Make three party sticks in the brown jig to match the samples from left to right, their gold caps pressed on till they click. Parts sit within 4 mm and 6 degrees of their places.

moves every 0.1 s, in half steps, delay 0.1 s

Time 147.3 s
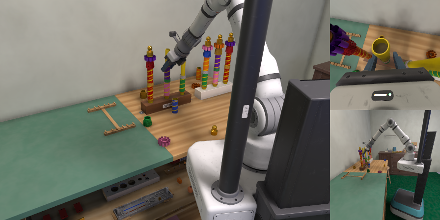C530 R504639591455579542569500572047e553535498

R520486481
R532460469
R537432464499500501510
R530398471499502504500
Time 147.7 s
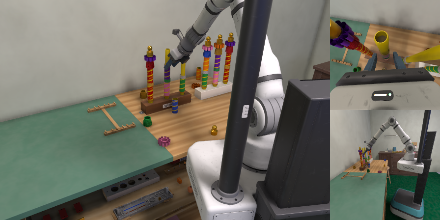C530 R509634587455579542569500572047e555532494

R513378487501506507500
R476382524508512514500
R440400558517516520500
R411430583522520523500
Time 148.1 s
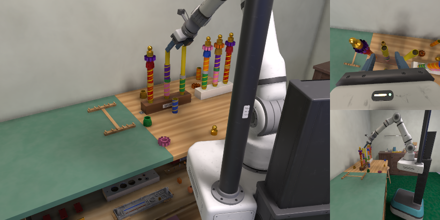C530 R508610587452574548573503568057e560523482

R401452593526524524500
R401478590524528522500
R407494585521530519500
R404516579517536514500
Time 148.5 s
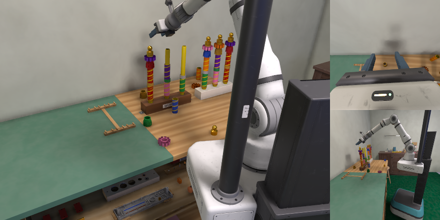C530 R489601605452557567583505555057e552528488

R401540570513546510500
R399566551506552503500
R403586527497554497500
R429608504492554494500
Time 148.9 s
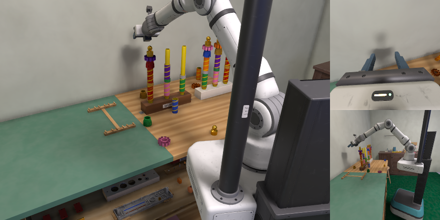C530 R470609618473550582596507528057e535542497

R461632488487554496500
R493646479483550497500
R515648475482546498500
R529644472480540500500
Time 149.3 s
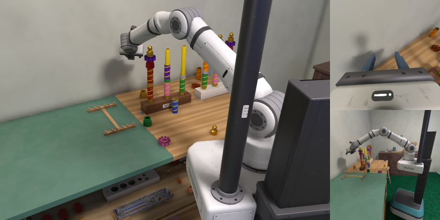C530 R463635616504558581599505491057e517563502

R532644469480538500500
R534634472483532500500
R533620477486526500500
R527592488490518498500
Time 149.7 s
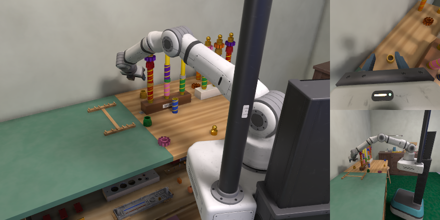C530 R470666610524569569593502464057e510583507

R517562497493510498500
R508532503
R504512501
hold
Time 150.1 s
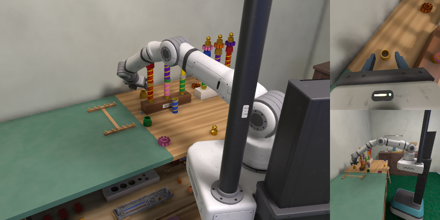C530 R473674610528571565592501460057e510590509

hold
hold
R500504500
R504522507
R507542516
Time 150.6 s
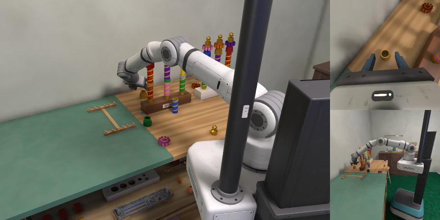C530 R473674610528570565592501460057e510590509

R510552521
R508548520
R507536516
R504528510501500501474
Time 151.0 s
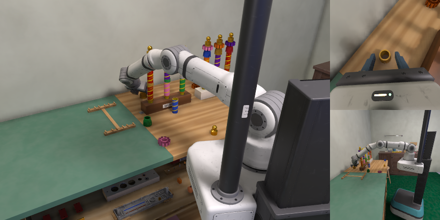C530 R474684614528571565592500460057e510599512

R503516506
R500508503
hold
hold
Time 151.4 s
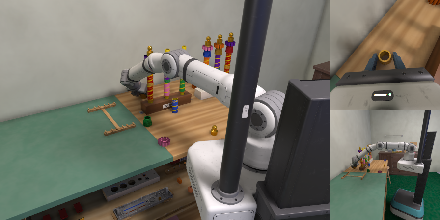C530 R475686615527570566592501460040e511603512

R501502499
hold
hold
R500502500500500500490
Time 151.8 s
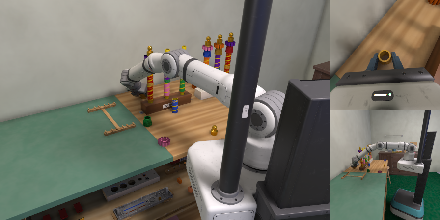C530 R475686615527570566592501460038e511603512

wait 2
R500488500
R497470500
R490436498500496497500
R480408497500492497500
R466382494501484496500
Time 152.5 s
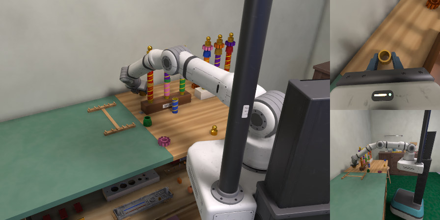C530 R474680615527570566592501461038e511598512

R458368494504478493500
R458360496507474493500
R466358502510472493500
R487356513514468495500
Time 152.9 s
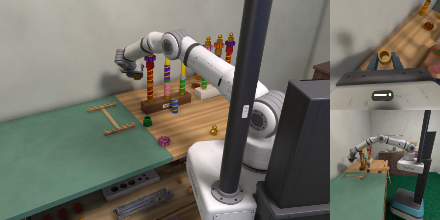C530 R466654614521567571597498474038e511581507

R504358521520466498500
R529362527523462500500
R549368525523456500500
R571380513518450502500
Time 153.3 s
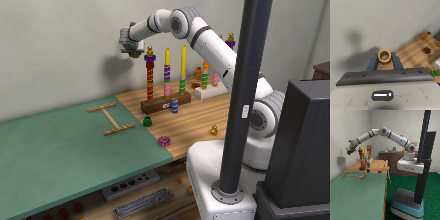C530 R468622618501555583600497501038e524554501

R586394494513446502500
R598414472506444497500
R607434455499444493500
R611456437494446491500
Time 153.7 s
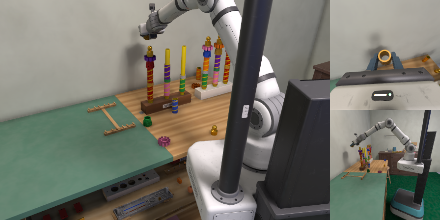C530 R483602617473549583594495533038e540537494

R613476424490448490500
R608502407485450487500
R597524396478454485500
R577542395475460485500
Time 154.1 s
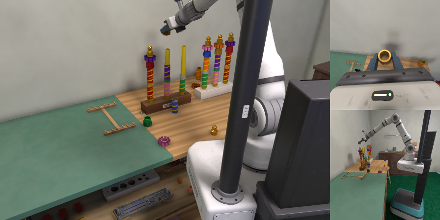C530 R505596602449556565575492565038e559524483

R555548408475466488500
R526546441480476491500
R502536473487486496500
R490522496
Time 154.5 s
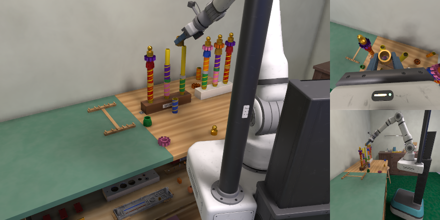C530 R518604583441569542557499582038e566520478

hold
hold
hold
hold
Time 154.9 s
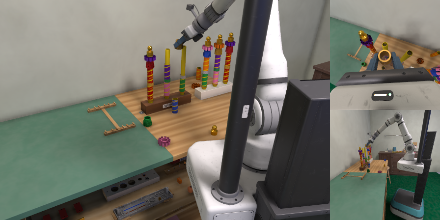C530 R516606582441571539555500583038e566521479

hold
hold
R494502506
R487504510
R473506518
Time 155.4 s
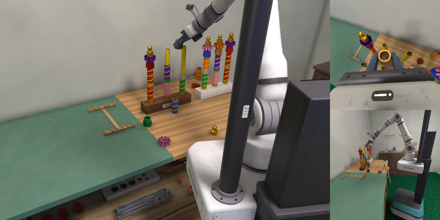C530 R516606583441570539555500583038e566521480

R460508525
R453508529
R456508529
R467504521
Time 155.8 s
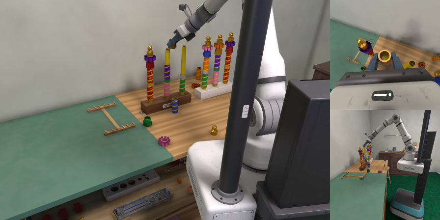C530 R508607588441571539555500583038e562524484

R480504514
R491508506
R497512503
R500516500
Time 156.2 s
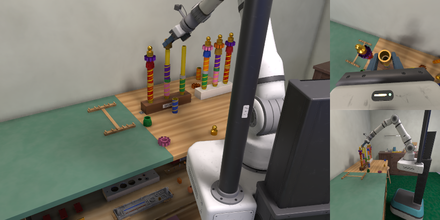C530 R504608591441570539555500583038e560526488

R500518500
R501514499
hold
hold
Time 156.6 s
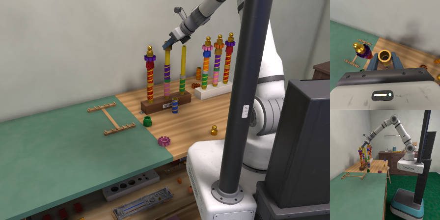C530 R504611591441570539555500583038e560527489

hold
R500518500
R500538500
R500562500
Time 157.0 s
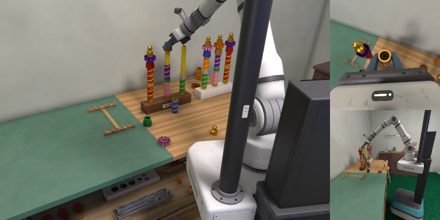C530 R504613591441570539555500583038e560527489

R499570501
R499566499
R500550500
R501530499
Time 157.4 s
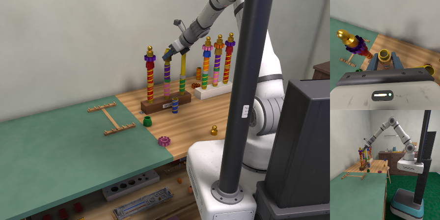C530 R504626591441570539555500583038e558531494

R501516499500500500519
hold
hold
hold
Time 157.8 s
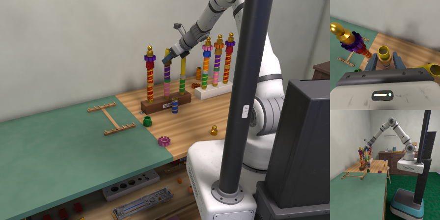C530 R504628591441570539555500583049e558533496

hold
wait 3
R511496492
R526492478
R542490448500498500500
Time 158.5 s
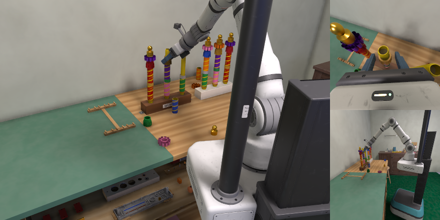C530 R504628591441570539555500583057e558532495

R548492420499498501500
R543502397499500501500
R530512393500502500500
R518514415
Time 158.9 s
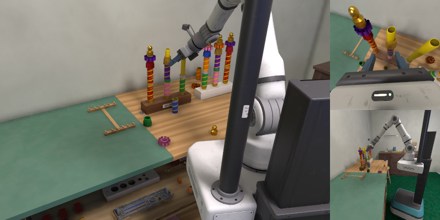C530 R513626576440570539555501584057e563525486

R511512445500500497500
R506508475
hold
hold
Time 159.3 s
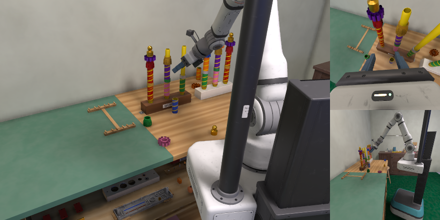C530 R516628563441570540555500583057e564520478

hold
hold
B500500503
B500500508
B500500515
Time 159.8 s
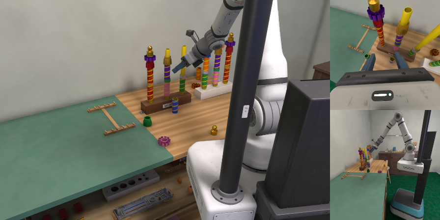C530 R516628563441571539555500583057e564520478

B500500524
R499502499 B501500532
B501501540
B501501548
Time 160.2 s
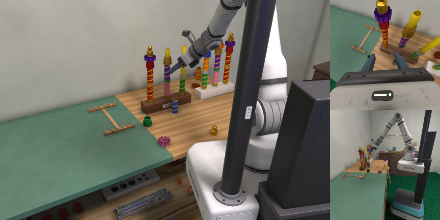C530 R510628561440571537552500586057e563520478

R499502499 B500502556
B500502562
R499502499 B501503569
B502504576
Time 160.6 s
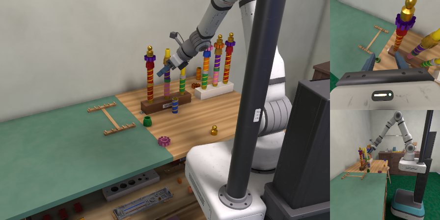C530 R496628553436571530542500591057e558521476

R497502500500498500500 B502504583
B501505587
B501507591
B501509595
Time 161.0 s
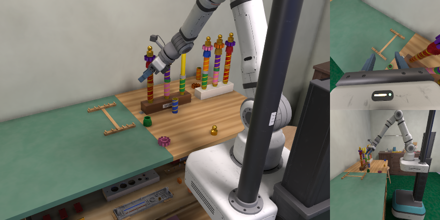C530 R475628537431571518525500597057e549521473

R497504500 B500509600
B500511603
B501514604
B502516607
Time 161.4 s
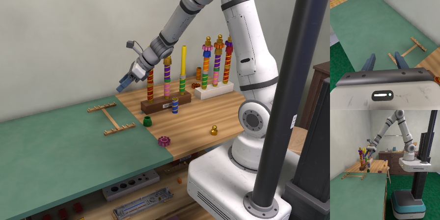C530 R453628513429570502503500600057e540521467

R499504499 B500515609
B502518611
B506524602
R487512498 B504520596
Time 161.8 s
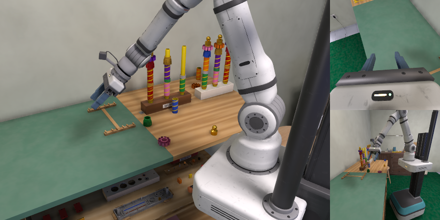C530 R433628476431570482475500597057e530520456

B502519600
B505525597
B504525598
B503523605
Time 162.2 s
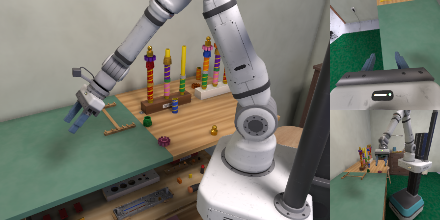C530 R423629441438571467453500588057e523520445

B507528601
B509531588
B504524579
B504527583
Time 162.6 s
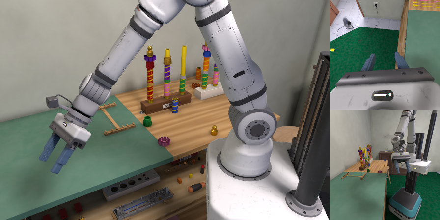C530 R423630397451571450429500571057e518521430

B505532575
B502529577
B502530583
B505536572
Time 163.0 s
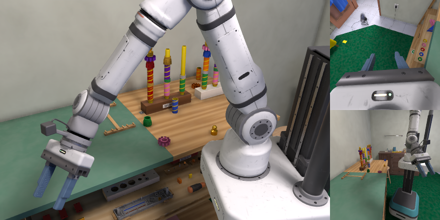C530 R434628367462570440415500553057e517521419

B502534567
R500500506 B499532565
B500536560
B499538555
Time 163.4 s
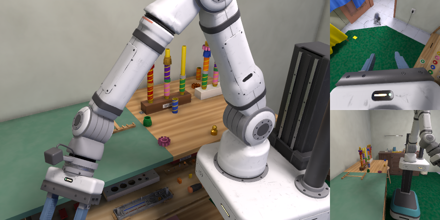C530 R445627341474570434407500536057e517521407

B497537559
B498539555
B499542541
R496508496 B497541536
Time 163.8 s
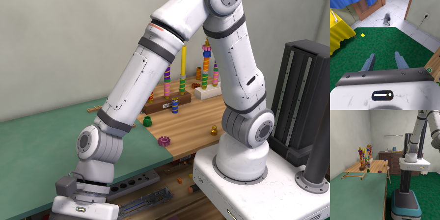C530 R457628322484571431402500522057e519520399

B498542532
B498544521
B497544520
B497544520
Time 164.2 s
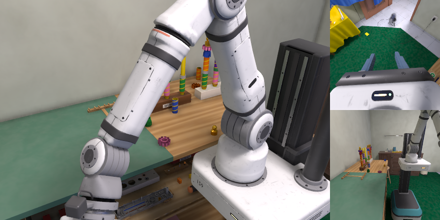C530 R463629315489571430401500515057e521521395

R501498504 B498544521
R500502500500502500500 B498545517
B497545511
B493545508
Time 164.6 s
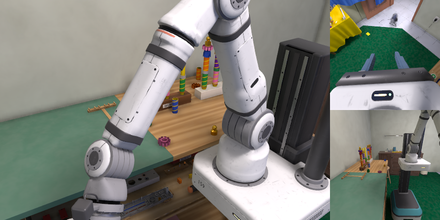C530 R466628314490571430401500514057e522521395

B488544508
B482543510
B478543512
B474542512
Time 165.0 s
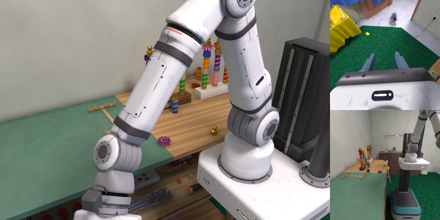C530 R469628319489571430401500516057e526520398

B470541511
B465541510
B460540509
B456539509
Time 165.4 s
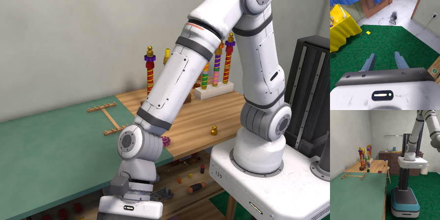C530 R480628327488571430401500517057e537520405

B453538508
B449537508
B446536507
R501502501 B443535506
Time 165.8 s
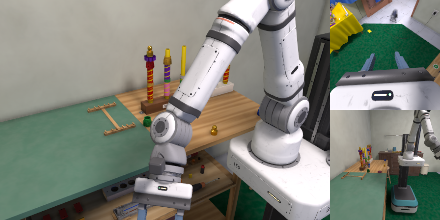C530 R495628339486571431402500519057e553520416

B440534505
B438533505
B436532505
B434531505
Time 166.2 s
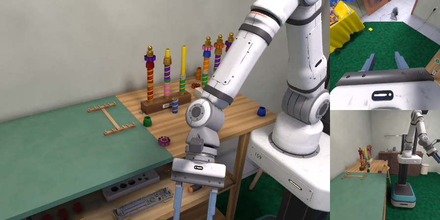C530 R514628354484571431402500522057e573521429

B433530504
B433529504
B433528504
B433527504
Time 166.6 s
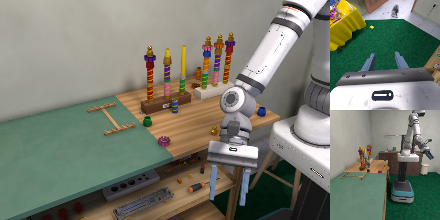C530 R535628370482571431403500525057e596521442

B433526503
B433526503
B434525504
B437524505
